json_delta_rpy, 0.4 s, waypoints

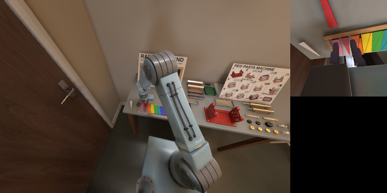R 452 309 46, 0 0 -100, 3 -100 0, 26. Camera 12 201 724, 58 13 -80, 22 -98 0

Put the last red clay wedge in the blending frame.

{"arm": {"position": {"x": 29.7, "y": 18.7, "z": -9.3}, "rotation": {"roll": 0.0, "pitch": 0.1, "yaw": -0.5}}}
